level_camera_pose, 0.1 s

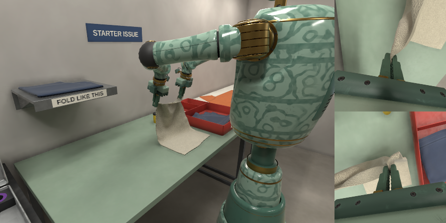R 83 307 1192, -19 97 17, 67 0 75, 5. L -67 310 1027, -19 97 17, 73 25 -64, 3. Base. Camera 554, 0 32 95, 100 1 0
R521577548481597517567500575005 L483577507481597517573525436003 B500500500

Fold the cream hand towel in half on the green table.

R518581551479596519567500575007 L480582510479596519572528436001
